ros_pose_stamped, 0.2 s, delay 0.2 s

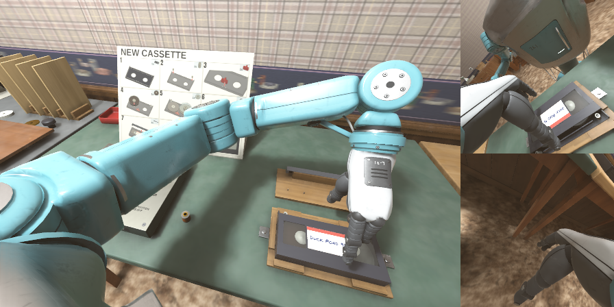R 300 -366 602, -28 0 -96, 96 0 -28, 96, tips 15 -12 123, 21 106 124, 4 106 125. L 487 35 831, -1 -1 -100, 83 56 -1, 67, tips 15 11 123, 15 -99 126, 6 -44 74. Base. Head 44 41. Camera 241 59 1137, 54 52 -66, 70 -72 0
right_pose: {position: {x: 0.2997, y: -0.3664, z: 0.6024}, orientation: {x: -0.699, y: -0.701, z: 0.098, w: 0.101}}
right_gripper: {position: 0.0960}
right_thumb: {thumb_x: 0.0150, thumb_y: -0.0120, thumb_z: 0.1231}
right_index: {index_x: 0.0212, index_y: 0.1056, index_z: 0.1243}
right_middle: {middle_x: 0.0040, middle_y: 0.1063, middle_z: 0.1253}
left_pose: {position: {x: 0.4872, y: 0.0348, z: 0.8310}, orientation: {x: -0.467, y: -0.884, z: 0.006, w: 0.001}}
left_gripper: {position: 0.0670}
left_thumb: {thumb_x: 0.0153, thumb_y: 0.0105, thumb_z: 0.1235}
left_index: {index_x: 0.0153, index_y: -0.0992, index_z: 0.1257}
left_middle: {middle_x: 0.0060, middle_y: -0.0437, middle_z: 0.0745}
base: {forward: 0.0000, left: 0.0000, turn_left: 0.000}
head: {pan: 0.773, tilt: 0.723}

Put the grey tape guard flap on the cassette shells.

right_pose: {position: {x: 0.2997, y: -0.3664, z: 0.6022}, orientation: {x: -0.699, y: -0.701, z: 0.098, w: 0.101}}
left_pose: {position: {x: 0.5224, y: 0.0477, z: 0.8401}, orientation: {x: -0.266, y: -0.964, z: 0.016, w: 0.016}}
left_gripper: {position: 0.0442}
left_thumb: {thumb_x: 0.0153, thumb_y: -0.0025, thumb_z: 0.1245}
left_index: {index_x: 0.0156, index_y: -0.0784, index_z: 0.1078}
left_middle: {middle_x: 0.0061, middle_y: -0.0439, middle_z: 0.0739}
base: {forward: -0.0001, left: 0.0001, turn_left: 0.000}
head: {pan: 0.771, tilt: 0.723}
